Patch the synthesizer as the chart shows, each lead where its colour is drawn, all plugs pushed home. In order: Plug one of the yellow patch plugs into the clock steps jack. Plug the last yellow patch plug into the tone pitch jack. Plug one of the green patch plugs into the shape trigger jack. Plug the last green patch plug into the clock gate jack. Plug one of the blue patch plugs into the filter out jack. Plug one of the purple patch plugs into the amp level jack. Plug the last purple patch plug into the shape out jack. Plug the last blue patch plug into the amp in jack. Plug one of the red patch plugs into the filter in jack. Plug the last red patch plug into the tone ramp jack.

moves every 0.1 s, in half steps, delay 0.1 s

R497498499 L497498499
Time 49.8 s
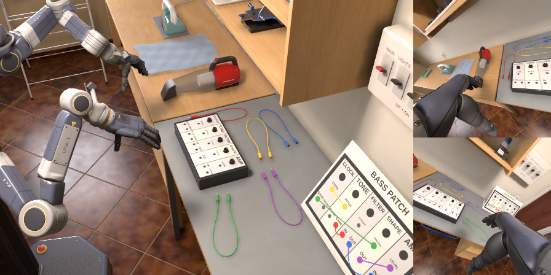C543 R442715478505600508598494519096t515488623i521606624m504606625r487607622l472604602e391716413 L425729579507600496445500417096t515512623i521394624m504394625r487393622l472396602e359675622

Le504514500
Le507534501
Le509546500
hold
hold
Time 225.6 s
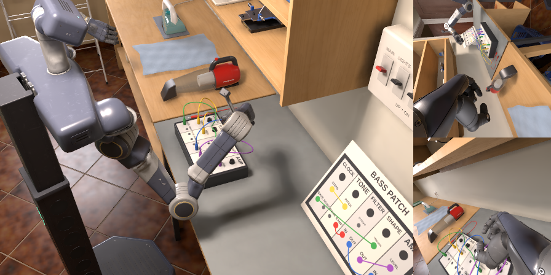C543 R511734537451562561579501562009t517530607i518564608m506543574r490540566l479539559e473764464 L388737670565557550439501579008t518470607i518436608m507457574r490460566l479461560e319735604

B500500537
B500500526
B500500515
hold
hold
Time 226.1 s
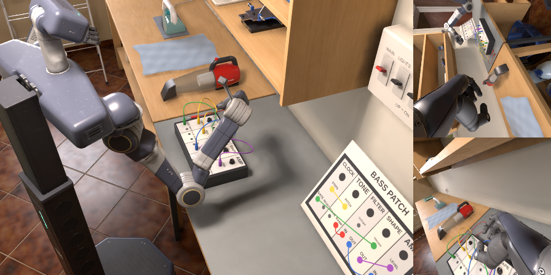C543 R507734550445562556572501570009t517530607i518564608m506543574r490540566l479539559e477764475 L370737670560557556431501572008t518470607i518436608m507457574r490460566l479461560e307735595

hold
hold
hold
R487506518499498498500
R476516541498494496500
R464522563495482494500
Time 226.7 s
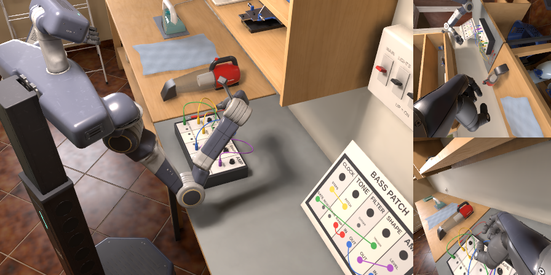C543 R506734551445563556572501570009t517530607i518564608m506543574r490540566l479539559e477764476 L371736669560557556431501572008t518470607i518436608m507457574r490460566l479461560e307735595

R458526577491472491500
R451530589488466486500
R447534596489462483500
R444536598491460482500
R444536598493462481500
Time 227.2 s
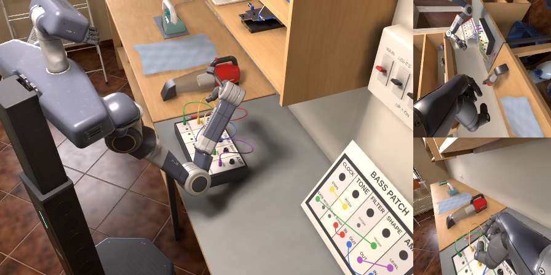C543 R494743573440572534551501586009t517530607i518564608m506543574r490540566l479539559e481760486 L371737670560557556431501572008t518470607i518436608m507457574r490460566l479461560e307735595

R443540596495462480500e519466560
R444546593496462479500e515464562
R450558583498460479500
R456572569498462479500
R470586547501464479500
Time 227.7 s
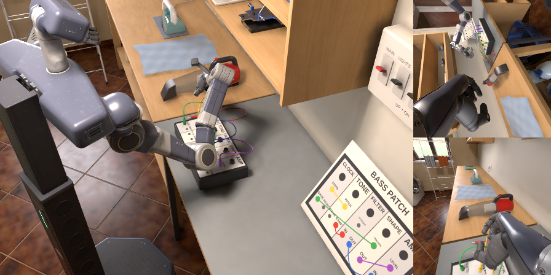C543 R479756598447584508515501599009t517530607i518564608m506543574r490540566l479539559e485752503 L371737670560557556431501572008t518470607i518436608m507457574r490460566l479461560e306735595

R483594524502466481500
R494588505502476486500
R497576499503486492500
R501558497
R501542497t500501500
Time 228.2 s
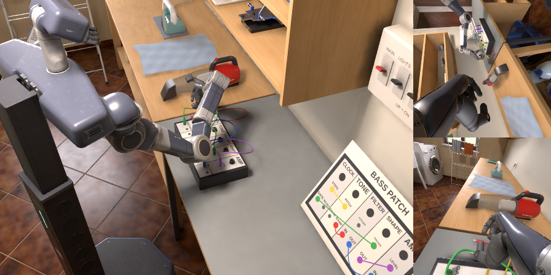C543 R475779605459591495489500599009t517530607i518564608m506543574r490540566l479539559e481752509 L371737670560557556431501572008t518470607i518436608m507457574r490460566l479461560e306735595

R501522497
hold
hold
Rt500500499
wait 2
R500500496
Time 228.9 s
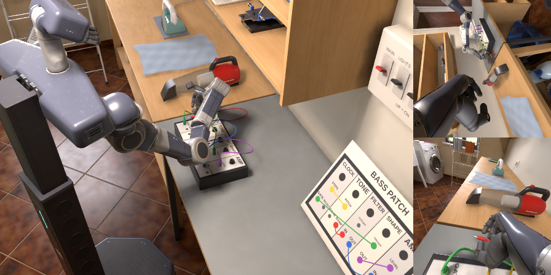C543 R475785605459591495488500599008t518530606i518564608m506543574r490540566l479539559e479754508 L371737670560557556431501572008t518470607i518436608m507457574r490460566l479461560e306735595

R502500495t499500500
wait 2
R501498497
hold
R500496504
R498496519500498500500t500500501
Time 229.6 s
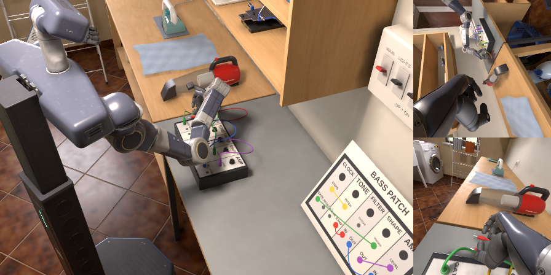C543 R475785604459591495489500599008t517530606i518564608m506544574r490540566l479539559e479754508 L371737670560557556431501572008t518470607i518436608m507457574r490460566l479461560e306735595

R498496532
R496500538499498498500
R497502535
R498502528t499501500
R500502518502500499500
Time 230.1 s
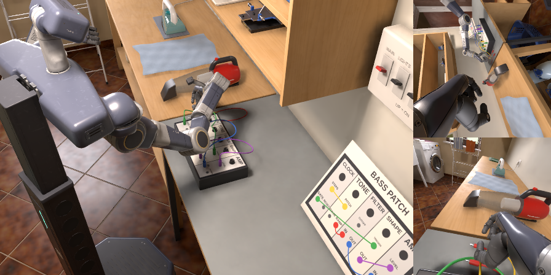C543 R474785613460591494487501599009t518530607i518564608m506544574r490540566l479539559e479748517 L371737670560557556431501572008t518470607i518436608m507457574r490460566l479461560e306735595

hold
R499498498t501500500
hold
hold
R504516487
R507536479
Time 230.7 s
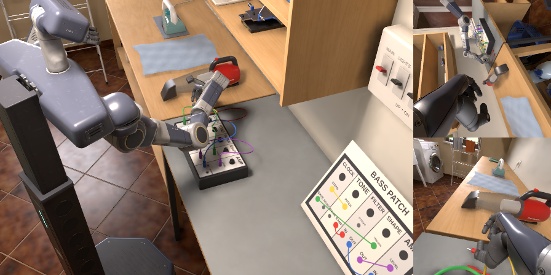C543 R474786615460592494487500599008t518531607i518564608m506543574r490540566l479539559e478747519 L371737670560557556431501572008t518470607i518436608m507457574r490460566l479461560e306735595

R506552481
R502556490
R498548496
R499536498
R498520505
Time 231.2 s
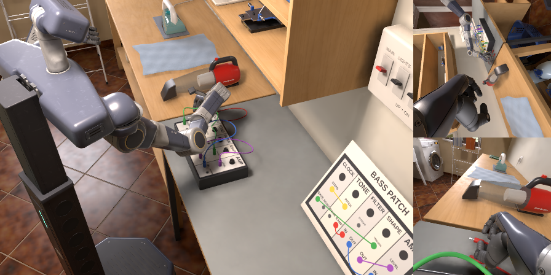C543 R475799613460591494487500599008t518531607i518564608m506544574r490540566l479539559e476751517 L371737669560557556431501572008t518470607i518436608m507457574r490460566l479461560e306735595

R496508511
R496508513t499499500
R496510513
R497506508
hold
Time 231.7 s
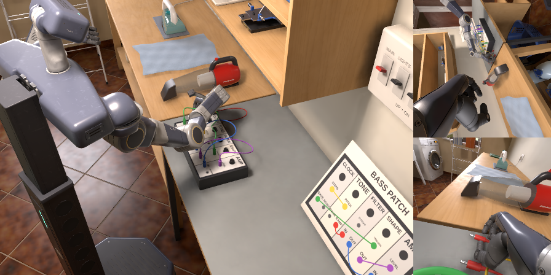C543 R475803616460591494487500599009t518530607i518564608m506543574r490540566l479539559e474748521 L371737670560557556431501572008t518470607i518436608m507457574r490460566l479461560e306735595

R500502496
Rt500501500
Rt499504500i500495500
Rt499505500
Ri500494499
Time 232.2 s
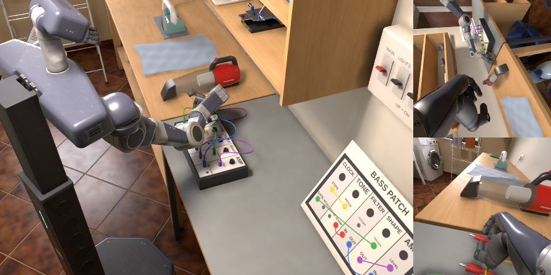C543 R475803617460592494487500599007t518531606i518563609m506543574r490540566l479539559e474748522 L371737670560557556431501572008t518470607i518436608m507457574r490460566l479461560e306735595

Ri500499499
hold
Rt500501500
Rt500502500
hold
Rt500502500
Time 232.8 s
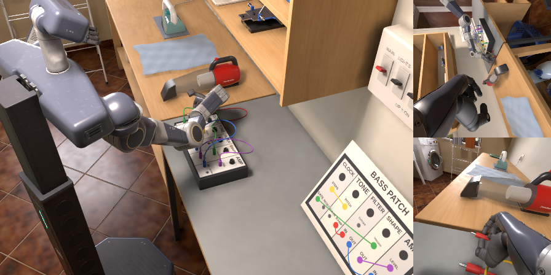C543 R475803617460592494487500599002t518536606i518563609m506544574r490540566l479539559e474748522 L371737670560557556431501572008t518470607i518436608m507457574r490460566l479461560e306735595

hold
hold
hold
Rt500501499i501495498
Rt501510494i503486493m500500498r500500498l500500498
Rt502517489i504479487m500500497r500500497
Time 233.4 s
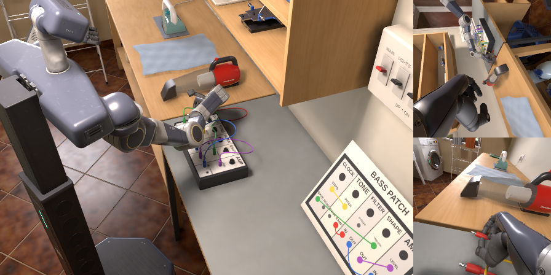C543 R475803617460592495487500599001t518537605i518562608m506544574r490540566l479539559e474748522 L371737670560557556431501572008t518470607i518436608m507457574r490460566l479461560e306735595

Rt503519488i505478485l501500497
Ri504478485m500500497r500500497
Rm500500497r500500497l501501498
Rt502517488m500500497l500500498
Rm500500497r500500497l500500498
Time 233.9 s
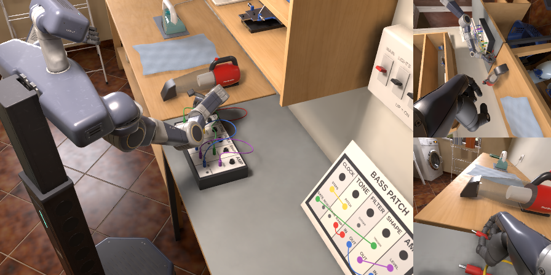C543 R474803617460592495487500599000t519540605i518561608m506544569r491540561l479540556e474748522 L370737670560557556431501572008t518470607i518436608m507457574r490460566l479461560e306735595

Rt502518487i505478485m500500497l500500498
R500496491m500500497r500500497l500501498
R500476491
R500450491501500497500i505477485m500501497r499501498l500501498e518496487
R494424492503504487500
R486410489503508474500t502517488i504480487l500501498
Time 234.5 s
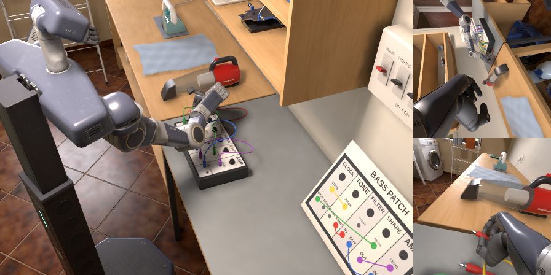C543 R475798616461592495487500599000t518540605i518560607m506544565r491540558l479541553e476748520 L371737670560557556431501572008t518470607i518436608m507457574r490460566l479461560e306735595

R474402484503512461500t503519487i505478486r500501499
R468396480503514452500t503520486r500502499
R464396473501514448500
R465398466501514448500
R470408450498516447500e519464520
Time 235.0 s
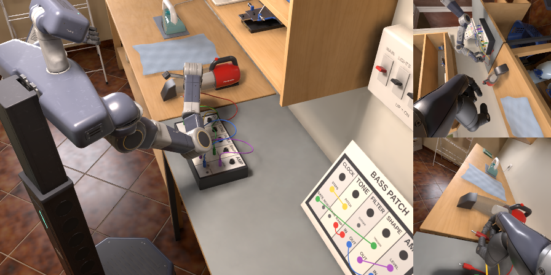C543 R469772612497600500498500600000t518539605i518559608m506545563r490542556l478542551e481748514 L371737670560557556431501572008t518470607i518436608m507457574r490460566l479461560e306735595

R478422433495516446500e520462517
R488444414494516447500e516472510
R497464401492516448500e513482500
R508482395489516447500e514486493
R517492400488514450500e515486490
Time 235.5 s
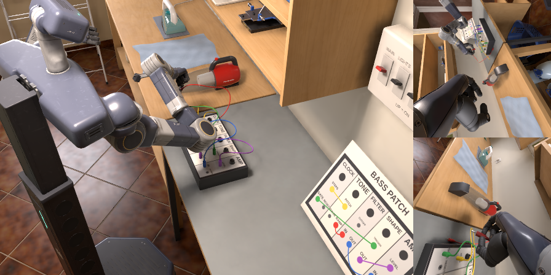C543 R466754593544590495513499599000t518539605i518559608m506545563r490542556l478542551e486742515 L371737670560557556431501572008t518470607i518436608m507457574r490460566l479461560e306735595

R520500419488512459500
R520502441491510469500e515484495
R517504453491508473500e539424507
R517508453491508473500e554348527
R528516439488510468500e535302543
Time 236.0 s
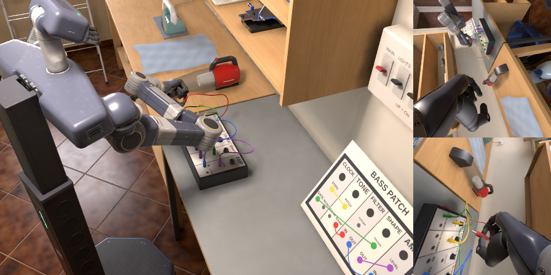C543 R472753573571568484523500597000t518539605i518559608m506545563r490542556l478542551e492734513 L371737670560557556431501572008t518470607i518436608m507457574r490460566l479461560e307735595

R538524423486514462500e488304560
R534538425485516461500e444356580
R521556440487516464500e416432591
R506568463492510475500e414490583
R494568487496504488500e441524556
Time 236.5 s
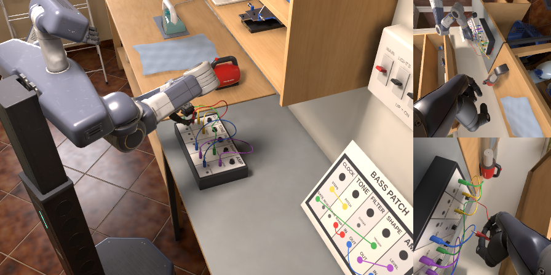C543 R481761555587537469534501594000t518539605i518559608m506545563r490542556l478542551e486693531 L371737669560557556431501572008t518470607i518436608m507457574r490460566l479461560e307735595

R490560498
R495550498t502518488i504480487r500501499
R498532496t501514491i503484490m500501499l500501499
Rt501510494i503488493m500501498r500501498
R497502499t501508495i502489494m500501499r500501499
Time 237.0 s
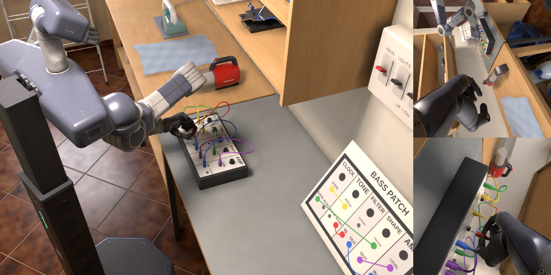C543 R480775554589532466536500593000t518539605i519559608m506545563r490543556l478542550e478701539 L371737670560557556431501572008t518470607i518436608m507457574r490460566l479461560e307735595

R497500499
Ri498490495r500500501l500499501
hold
hold
hold
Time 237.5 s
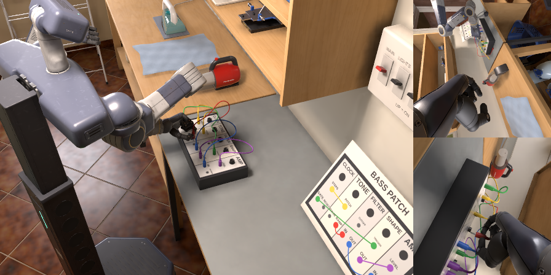C543 R480775554589532466535500594000t518538606i519559608m506546562r490543555l478542550e478702539 L371737670560557556431501572008t518470607i518436608m507457574r490460566l479461560e307735595

hold
hold
R501506493501500502500
R500512491
R500514491503500501500
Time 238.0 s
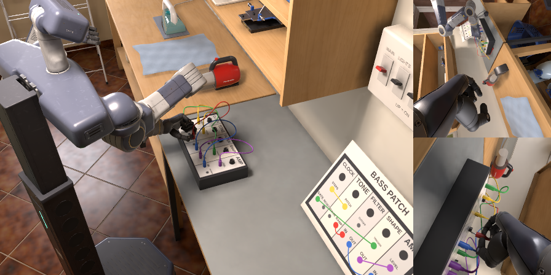C543 R480776554588533466535500594000t518538606i518559608m506546562r490543556l478542551e478702539 L371737670560557556431501572008t518470607i518436608m507457574r490460566l479461560e307735595

R500512496
hold
hold
hold
R499500498t502510494m500499501
R498504496
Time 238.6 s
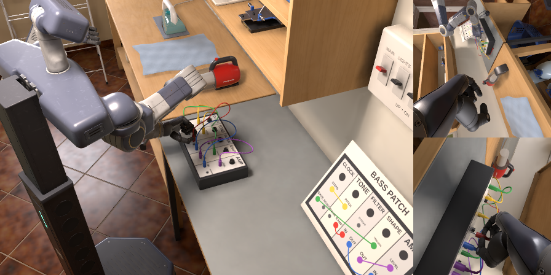C543 R480778553588533467535500594000t518538606i518559608m506546562r490543556l478542551e478704539 L371737670560557556431501572008t518470607i518436608m507457574r490460566l479461560e307735595

R498508496
R501508497
R501510497
R503510496
R503508496t502512494i502489495
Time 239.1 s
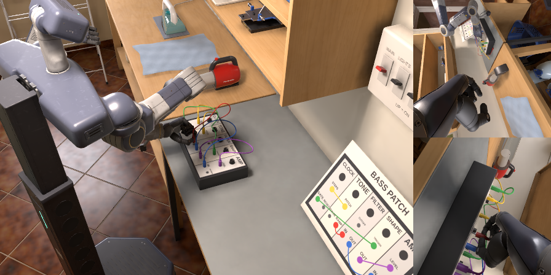C543 R480780553588533467535499594000t518538605i518559608m506545563r490543556l478542551e478706539 L371737670560557556431501572008t518470607i518436608m507457574r490460566l479461560e307735595

Rt503514492i503487493
Rt503516491i503485492
Rt504518488i503483489
Rt503520487i501480487
Rt504522485i503479486
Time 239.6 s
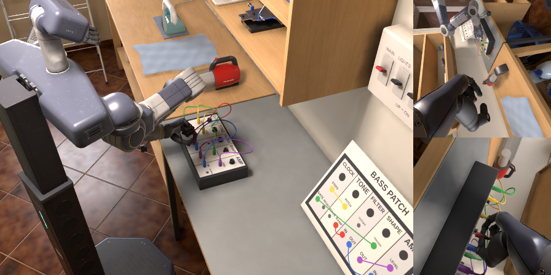C543 R480781553588534467535499594000t518538606i519559608m506545563r490543556l478542551e478707539 L371737670560557556431501572008t518470607i518436608m507457574r490460566l479461560e307735595

hold
hold
R498506496
R497514495e492506506
R497516495
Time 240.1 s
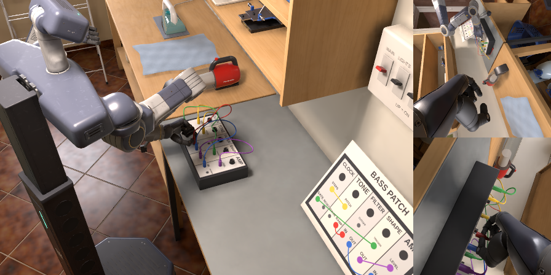C543 R480782553588533467535499594000t517539605i519558608m506545563r490543556l478542551e478707539 L371737670560557556431501572008t518470607i518436608m507457574r490460566l479461560e307735595

R496518493
R498520492
R499520494
R498518492
Rt505520486i504479485
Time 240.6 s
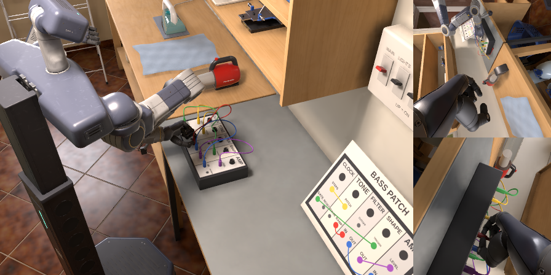C543 R480784553588533467536498593000t516539605i519559608m506545563r490543556l478542551e476709539 L371737670560557556431501572008t518470607i518436608m507457574r490460566l479461560e307735595

R499510494
R500504496
R500502496
hold
hold
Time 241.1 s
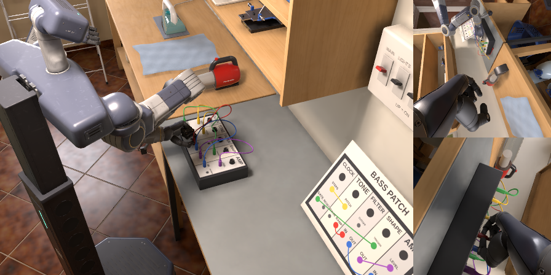C543 R480784553588534467535499594000t516539605i519559608m506545563r490543556l478542551e477708539 L371737670560557556431501572008t518470607i518436608m507457574r490460566l479461560e307735595

R501498497
R501494497
R501494497
Rt504519487i504481487
R499496498t504521485i504479485
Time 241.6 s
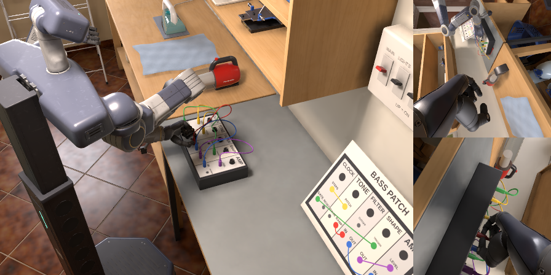C543 R480783553588534467535500594000t517539605i519559608m506545563r490543556l478542551e477708539 L371737670560557556431501572008t518470607i518436608m507457574r490460566l479461560e307735595

hold
hold
hold
R499498498
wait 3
Rt503518488i504482488
Rt501508496i502491496
Rt500499500i500500501
Rt500498500i500502500
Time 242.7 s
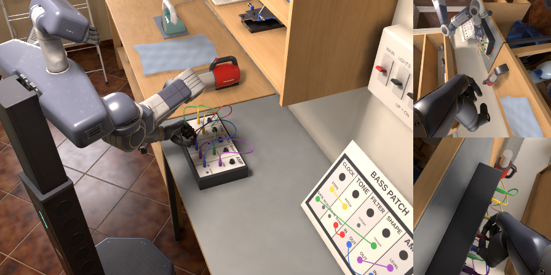C543 R480783553588533467535500594000t517538606i519559608m506545563r490543556l478542551e477708539 L371737670560557556431501572008t518470607i518436608m507457574r490460566l479461560e307735595

R500500496t500497500i499503499
Rt500497500i499504499
Rt500495501i499504499m500499504r500498504l501499503
Ri499502500m500499506
Rt501497500m500500506r500498507l501498506
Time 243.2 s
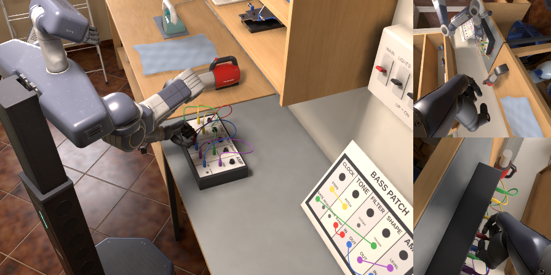C543 R480783553588533467535499594006t517533607i518564608m506544564r490542558l478541552e477708539 L371737670560557556431501572008t518470607i518436608m507457574r490460566l479461560e307735595

Rm500500506r500500504l500499504
Rm500500506r500500504
Rt500499500m500499504l500500502
Rm500500502r500500502
Rm500500501l500500502
Rr500499502
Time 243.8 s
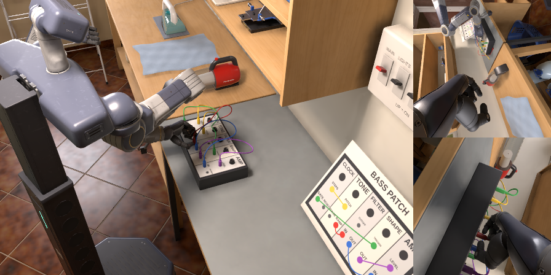C543 R480783553588534467535500594008t518530606i518564608m506543573r490541564l478540558e477708539 L371737670560557556431501572008t518470607i518436608m507457574r490460566l479461560e307735595

R499498498t500497500i500502500m500500501l501500501
R496478500t499489501i499510500
R491454504
R487430504t499492501e505448497 Le500500500
R485414505502502504500t499497499e502430495
R484404521507506514500e513412480
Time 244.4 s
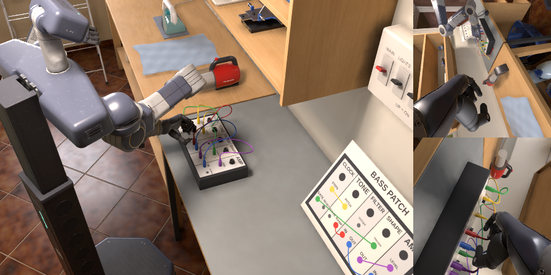C543 R478774554588534467535499594023t517520607i517573608m506543574r490540566l479540559e478702539 L371737670560557556431501572008t518470607i518436608m507457574r490460566l479461560e306735595

R486404538512508528500t500500499e527408460
R493434530510506524500e524438463
R498474510
hold
hold
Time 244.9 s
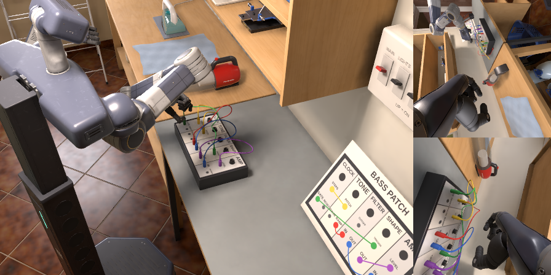C543 R475756560580549466539500592024t516519606i517574608m506543574r490540566l479540559e482684532 L371737669560557556431501572008t518470607i518436608m507457574r490460566l479461560e306735595

hold
hold
hold
R500502496
hold
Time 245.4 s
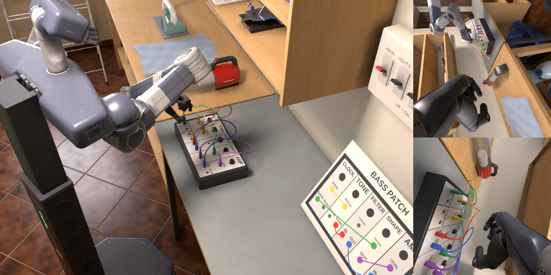C543 R475756561580549466539499592024t516519606i517574608m506543574r490540566l479540559e482684532 L371737670560557556431501572008t518470607i518436608m507457574r490460566l479461560e306735595

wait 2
R499500498
R495500503502500504500
R485500514505498506500
R471500528506494508500e501520506
R458500541509490513500e502532508
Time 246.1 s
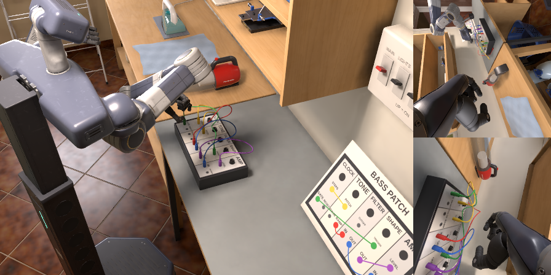C543 R473757562579551467539499592024t516519606i517574608m506543574r490540566l479540559e482685533 L371737670560557556431501572008t518470607i518436608m507457574r490460566l479461560e306735595

R449498550511488517500e500536509
R440494559514486520500e496542511
R436488568516486523500e498550510
R433478572517488525500e500554509
R438472573520490526500e494560510
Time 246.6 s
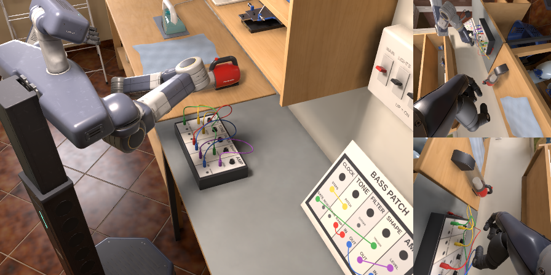C543 R458756578572567482529494595024t516519606i517574608m506543574r490540566l479540559e482696535 L371737670560557556431501572008t518470607i518436608m507457574r490460566l479461560e306735595

R446466574522492527500e492570506
R457460571521496528500e489570505
R475458566520500526500e484568504
R494462559519504524500e485576496
R513468552516508523500e479574495
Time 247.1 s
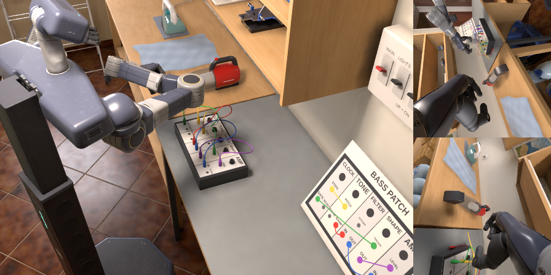C543 R444748599553585498527485595024t516519606i517574608m506543574r490540566l479540559e479713537 L371737670560557556431501572008t518470607i518436608m507457574r490460566l479461560e307735595

R530480546511512521500e477572494
R543492537508514521500e476568492
R553504525504516518500e474564488
R561516514500518513500e473558487
R561526505496518511500e473552487
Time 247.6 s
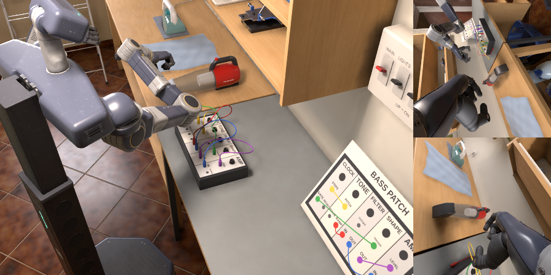C543 R452744611535594501542484589024t516519606i517574608m506543574r490540566l479540559e472732535 L371737670560557556431501572008t518470607i518436608m507457574r490460566l479461560e307735595

R557534498496516509500e476546487
R553536494496514509500e480538487
R545534491495512507500e483530488
R535530489494510505500e485524492
R524524490495506503500e488516495
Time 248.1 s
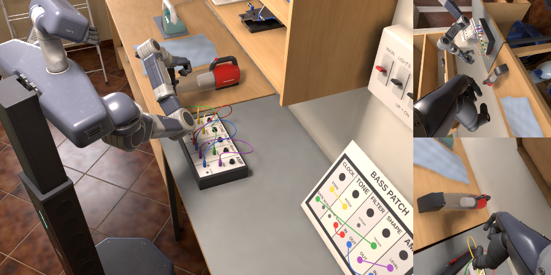C543 R467753612525596491555493583024t516519606i517574608m506543574r490540566l479540559e467744531 L371737670560557556431501572008t518470607i518436608m507457574r490460566l479461560e307735595

R514514493496504502500e492510497
R506504495
hold
hold
hold
